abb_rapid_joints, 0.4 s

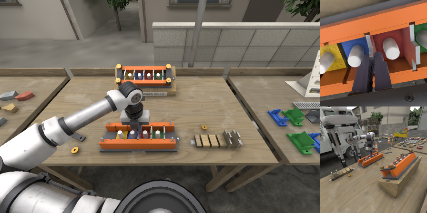R joints -82 93 84 131 84 93 -49, 584 101 78, 0 0 -100, 0 -100 0, 6. Torso joints 597. Base. Head 0 45. Camera 251 0 571, 71 0 -71, 0 -100 0
MoveAbsJ [-82.0,93.2,83.9,131.2,83.6,92.7,-49.4], vmax, fine, tool0;
g_MoveTo 5.6;
Set_torso [597.4];
Set_base [0.0,0.0,0.0];
Set_head [0.0,45.0];

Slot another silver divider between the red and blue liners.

MoveAbsJ [-82.0,93.1,84.3,131.2,83.9,92.5,-49.3], vmax, fine, tool0;
g_MoveTo 21.0;
Set_base [0.0,0.1,0.0];
